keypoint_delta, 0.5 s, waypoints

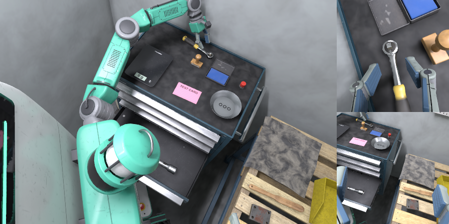R 265 626 -4, 27 50 82, 94 5 -34, 116. L 251 947 846, 43 82 -38, -66 0 -75, 42. Base. Camera 1402, 6 90 43, 100 -7 0

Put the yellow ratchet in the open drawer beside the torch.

R500500500499500500499500500 L500548501528499530475499471 B500500500
